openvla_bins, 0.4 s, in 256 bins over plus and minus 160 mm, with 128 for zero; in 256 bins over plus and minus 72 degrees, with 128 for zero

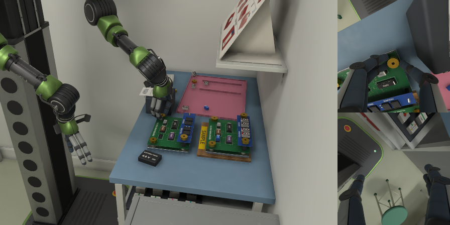R -327 149 1154, 22 91 34, 60 15 -79, 126, tips 0 -75 146, 12 74 147, -12 74 147. L -26 5 1286, -2 86 51, 61 -39 69, 24, tips 0 21 145, 12 -20 146, -12 -20 147. Base. Camera 1503, 2 -86 -51

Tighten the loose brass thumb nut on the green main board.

128 128 128 128 128 128 255 128 128 128 128 128 128 128 128 128 129 128 128 128 128 128 49 128 128 128 128 128 128 128 128 128 128 128 128
